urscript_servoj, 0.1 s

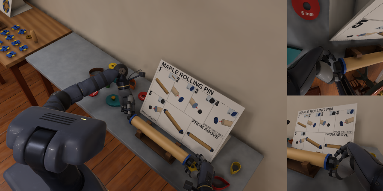R joints 6 57 -33 126 25 -22 70, 471 -130 860, 24 71 -66, 94 1 35, 29, tips 14 16 124, 15 77 125, 6 43 74, -10 40 66, -21 39 60. L joints 45 44 -40 76 99 -104 64, 469 223 857, -67 -72 -21, -30 0 95, 29, tips 15 -17 124, 15 -77 126, 6 -43 74, -10 -40 66, -22 -39 60. Torso joints 636. Base. Camera 19 -274 1795, 48 44 -76, 68 -73 0
servoj([0.1073, 0.9923, -0.5728, 2.1918, 0.4314, -0.3878, 1.2292]) # right
rq_move(179) # right
set_thumb([0.014, 0.016, 0.124]) # right
set_index([0.015, 0.077, 0.125]) # right
set_middle([0.006, 0.043, 0.074]) # right
set_ring([-0.010, 0.040, 0.066]) # right
set_little([-0.021, 0.039, 0.060]) # right
servoj([0.7892, 0.7696, -0.6984, 1.3331, 1.7199, -1.8210, 1.1191]) # left
rq_move(179) # left
set_thumb([0.015, -0.017, 0.124]) # left
set_index([0.015, -0.077, 0.126]) # left
set_middle([0.006, -0.043, 0.074]) # left
set_ring([-0.010, -0.040, 0.066]) # left
set_little([-0.022, -0.039, 0.060]) # left
set_torso([0.636])
set_base([0.000, 0.000, 0.0000])

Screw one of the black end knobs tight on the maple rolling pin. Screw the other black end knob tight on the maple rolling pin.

servoj([0.1080, 0.9913, -0.5726, 2.1920, 0.4334, -0.3918, 1.2305]) # right
rq_move(188) # right
set_thumb([0.015, 0.020, 0.124]) # right
set_index([0.015, 0.073, 0.125]) # right
set_ring([-0.010, 0.040, 0.065]) # right
servoj([0.7881, 0.7711, -0.6981, 1.3359, 1.7181, -1.8187, 1.1184]) # left
rq_move(189) # left
set_thumb([0.015, -0.021, 0.124]) # left
set_index([0.015, -0.072, 0.126]) # left
set_little([-0.021, -0.039, 0.060]) # left
set_base([0.000, 0.000, 0.0004])
